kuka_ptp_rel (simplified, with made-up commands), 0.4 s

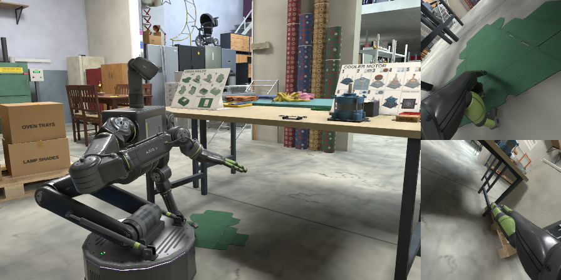R joints 48 70 -38 126 74 -61 16, 439 -223 617, 15 11 -98, 81 57 18, 30, tips 56 104 74, 26 143 97, 4 153 102, -18 145 97, -40 123 85. L joints -13 13 -10 32 -55 -36 151, 82 428 -2, 2 3 -100, -4 -100 -4, 56, tips 15 -15 107, 23 -128 112, 6 -44 75, -10 -40 66, -21 -39 60. Torso joints 19. Base. Camera 727 -1281 968, -28 94 -18, 96 28 -1

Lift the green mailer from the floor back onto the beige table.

R: GRIP(29.8)
L: PTP_REL {A1 0.17, A2 0.18, A3 0.00, A4 -0.39, A5 -0.07, A6 0.31, A7 0.17}
L: GRIP(41.9)
